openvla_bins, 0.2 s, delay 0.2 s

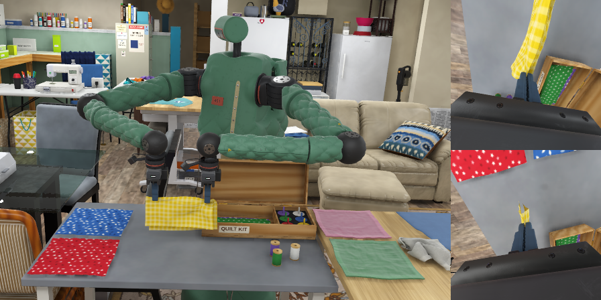R -253 169 1634, -5 93 36, -2 -36 93, 2. L -65 176 1636, -5 93 36, -2 -36 93, 2. Base. Camera 836, 5 -96 -28

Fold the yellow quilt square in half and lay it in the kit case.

149 124 145 133 129 127 4 148 124 145 134 128 128 4 128 128 128
